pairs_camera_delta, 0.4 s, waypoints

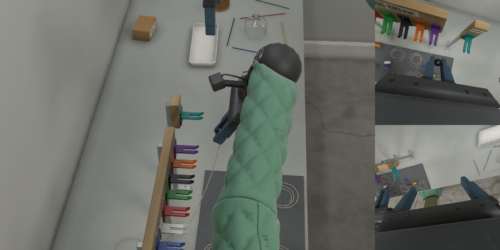R 57 -246 1378, 4 71 70, 13 -70 70, 110. L 67 17 1272, -46 59 67, 12 -70 70, 16. Camera 1192, -4 -71 -70

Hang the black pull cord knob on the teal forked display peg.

R: position x=+1 y=+0 z=-1 rotation rx=+0.1 ry=-0.1 rz=+0.1 | L: position x=+6 y=-49 z=+50 rotation rx=+0.0 ry=-0.1 rz=+0.3 grip=-7
